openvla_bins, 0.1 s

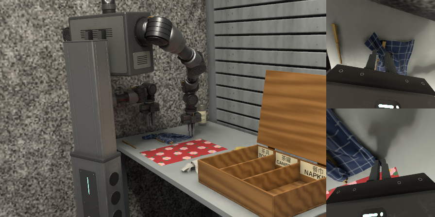R 166 147 2214, 5 96 26, 94 -13 31, 7. L -77 89 2249, 4 97 24, 87 -15 47, 23. Base. Camera 639, -6 -98 -21

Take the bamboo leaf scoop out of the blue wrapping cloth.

128 128 128 128 128 128 17 128 134 134 126 128 128 54 128 128 128
